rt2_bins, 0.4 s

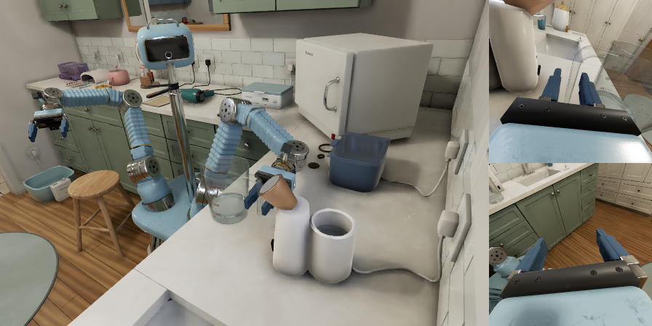R 352 -291 108, 59 72 -35, 78 -63 2, 94. L 310 575 72, 99 2 -10, 2 -100 4, 36. Camera 776 869 495, -72 -50 -49, -54 84 -6

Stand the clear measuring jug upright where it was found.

0 128 128 128 128 128 128 0 88 127 137 128 128 128 157
